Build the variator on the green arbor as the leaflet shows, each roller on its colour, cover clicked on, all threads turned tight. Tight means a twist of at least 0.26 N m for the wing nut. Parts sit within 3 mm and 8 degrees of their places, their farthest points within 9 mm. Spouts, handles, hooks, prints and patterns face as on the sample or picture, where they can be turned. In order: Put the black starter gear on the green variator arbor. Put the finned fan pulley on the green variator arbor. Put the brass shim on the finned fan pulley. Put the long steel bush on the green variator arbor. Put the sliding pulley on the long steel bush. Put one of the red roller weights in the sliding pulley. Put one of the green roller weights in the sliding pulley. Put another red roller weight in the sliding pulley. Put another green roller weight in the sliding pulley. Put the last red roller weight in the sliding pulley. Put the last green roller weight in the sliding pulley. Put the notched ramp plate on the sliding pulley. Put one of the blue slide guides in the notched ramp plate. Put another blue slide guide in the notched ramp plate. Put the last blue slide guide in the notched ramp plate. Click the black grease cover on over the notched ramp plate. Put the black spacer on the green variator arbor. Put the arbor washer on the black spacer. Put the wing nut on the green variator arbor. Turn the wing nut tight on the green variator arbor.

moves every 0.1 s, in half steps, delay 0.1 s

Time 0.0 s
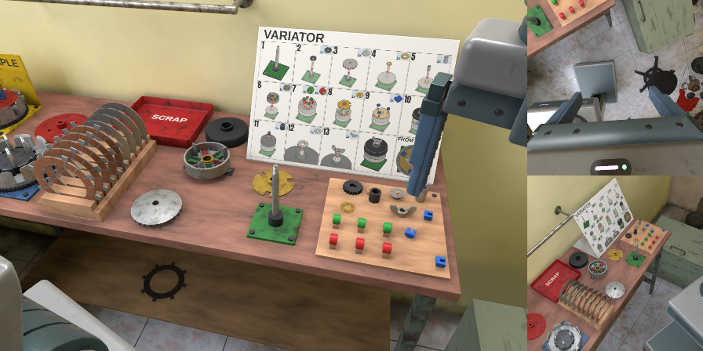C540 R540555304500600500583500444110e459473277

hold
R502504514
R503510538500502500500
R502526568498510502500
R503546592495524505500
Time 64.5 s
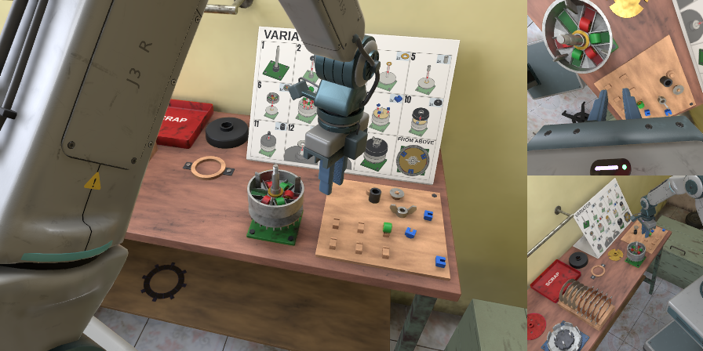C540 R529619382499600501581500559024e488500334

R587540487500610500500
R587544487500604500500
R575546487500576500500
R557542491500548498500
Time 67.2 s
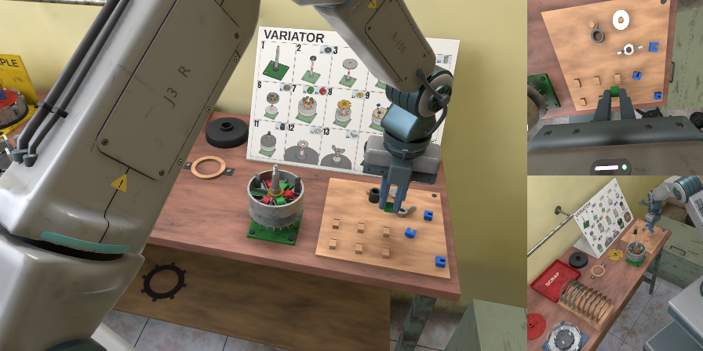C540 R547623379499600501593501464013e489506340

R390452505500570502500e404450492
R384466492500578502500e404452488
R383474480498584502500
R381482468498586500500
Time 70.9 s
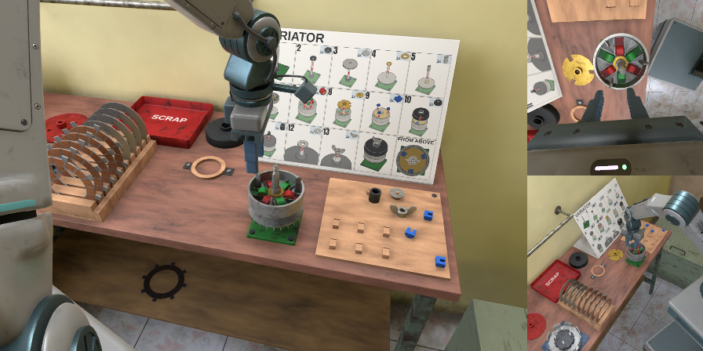C540 R491612399499600500480500402038e445501346

R529552607500506500500
R542584581
R541600557502506502500e538594564
R530596531
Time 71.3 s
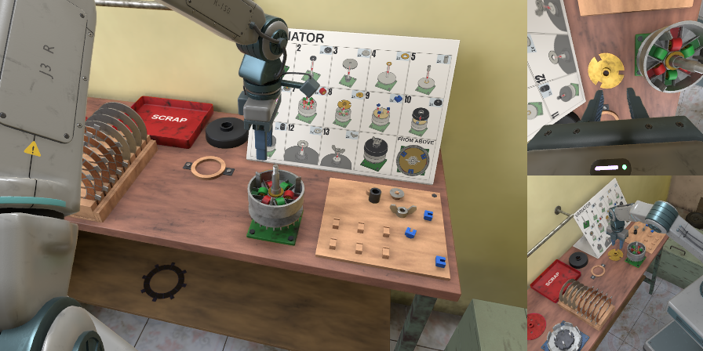C540 R498627417498600500476499403038e451520360

R516576514502502500500
R506542503
hold
hold
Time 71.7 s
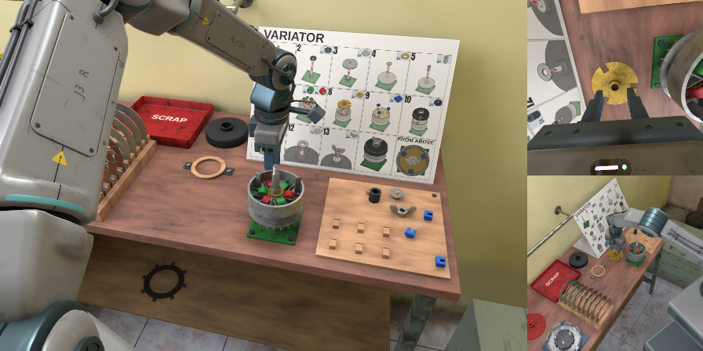C540 R500637419498600500475500403038e454527364

hold
R500516500
R500532500
R502540498
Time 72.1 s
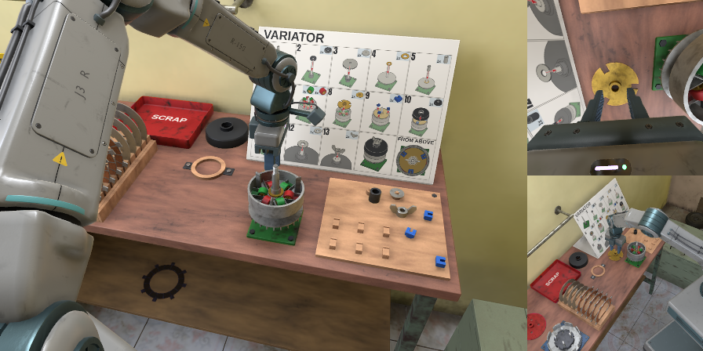C540 R500640419498600500475500403038e454529365

R502534498
R502522498
R500512500500500500476
hold
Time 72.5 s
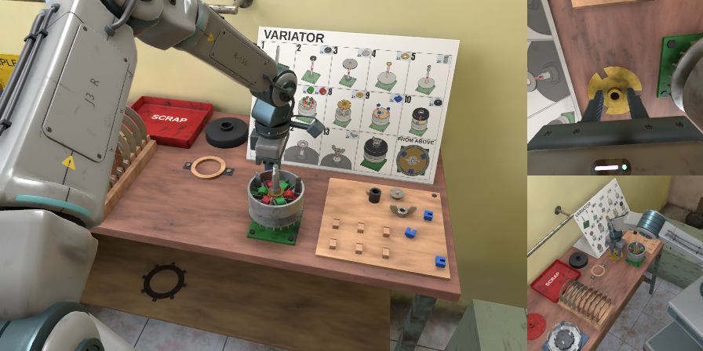C540 R500646419498600500475500403024e455532366

R500502500
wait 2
R500476500
R500446500
R500408496500498500500
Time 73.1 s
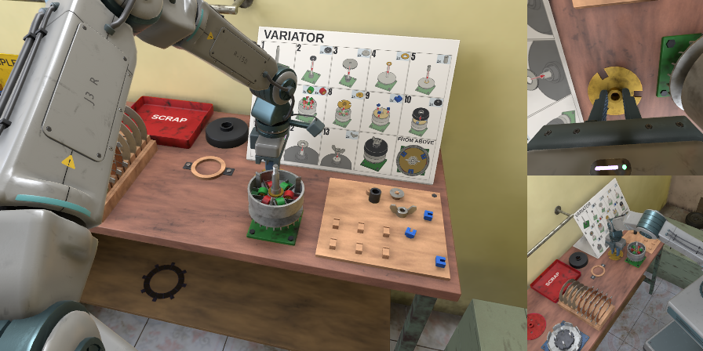C540 R500641419498600500475500403024e454529365

R501386490500494500500
R499374478500490500500e480422456
R500376464500488500500
R499384444500488500500
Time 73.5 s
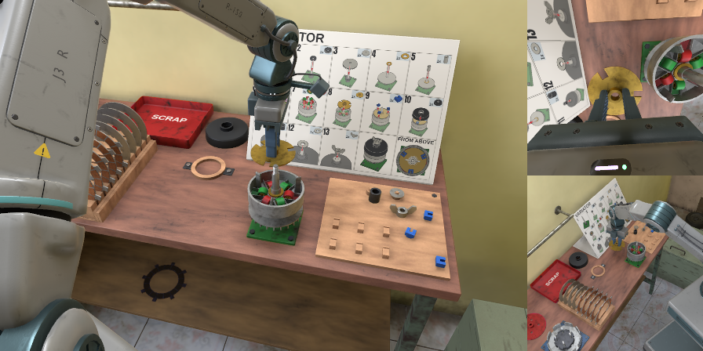C540 R500617415499600501481501402024e451513356

R503400423500488500500
R502432401500488500500
R501468391498490500500
R501506411498494500500
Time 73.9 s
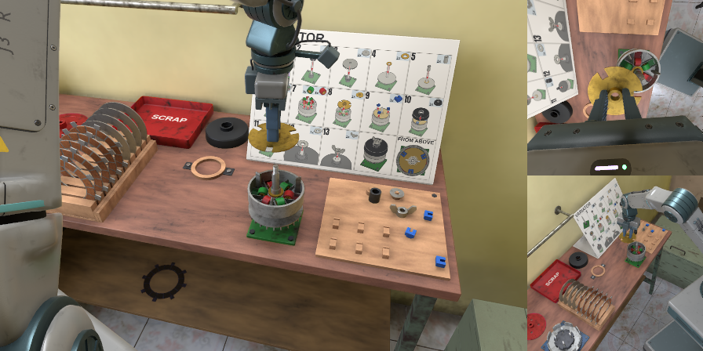C540 R500602396499600501490501401024e450496341

R501530441
R501528474
hold
R500498498
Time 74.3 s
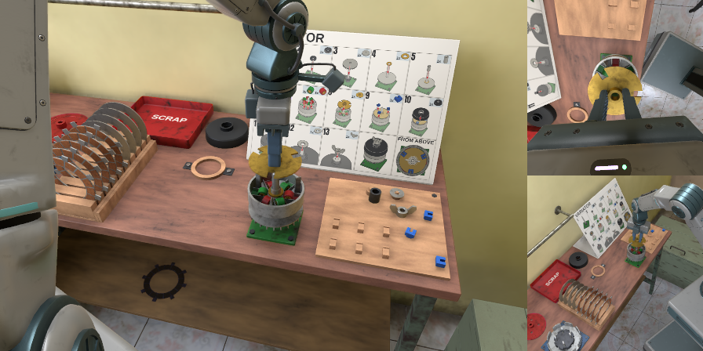C540 R500606388499600501491500400024e450494338

hold
R500502500
R502514500500498502500
R502528500
R502538498
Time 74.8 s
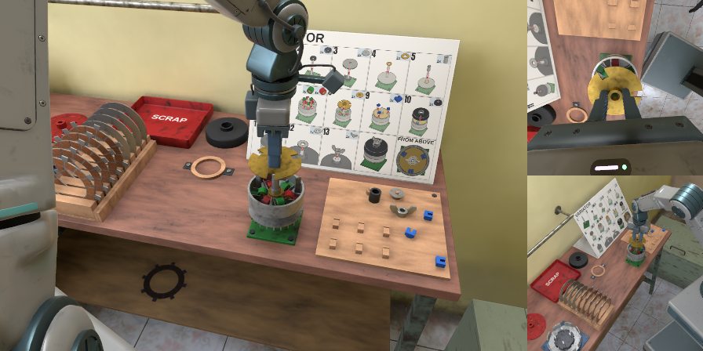C540 R500608388498600501491500400024e451496340

R500542500
R500540500
R500538500
R498532500e500518518
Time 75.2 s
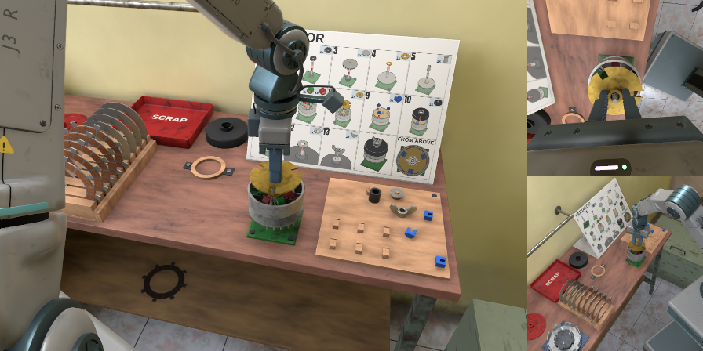C540 R501617388498600500491500400024e453499344

R500526498
R500514498
hold
R500502500
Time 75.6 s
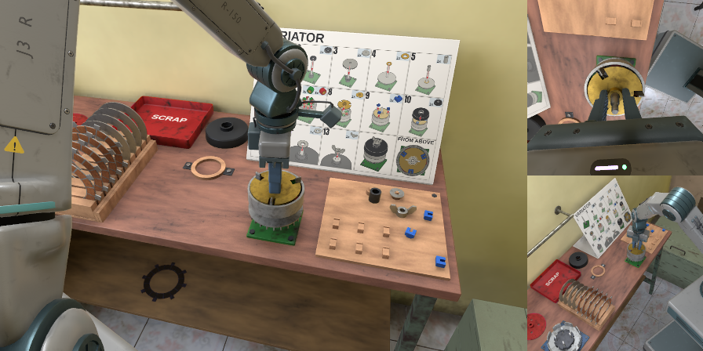C540 R500621388498600501491500400024e453501346

hold
R500502500500500500515
hold
hold
hold
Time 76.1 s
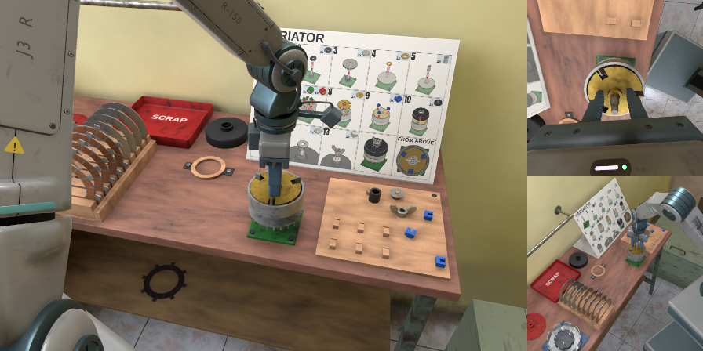C540 R500621388498600501491500400039e453501346

R500494500
R500470500
R500442500
R504422498
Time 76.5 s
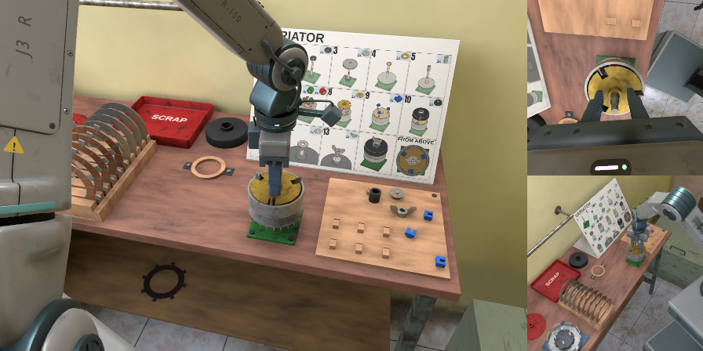C540 R500618388498600501491500400039e452499343

R513418494
R542434485500502500500
R573460473500504500487
R598494462498508500500
